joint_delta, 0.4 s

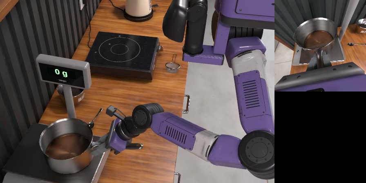R joints -108 73 119 132 -30 -48 134, 705 210 174, 67 0 -75, 3 -100 2, 20. Torso joints 600. Camera 434 927 1141, 13 -72 -68, -98 -18 0

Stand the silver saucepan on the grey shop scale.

R538417478491577408435480
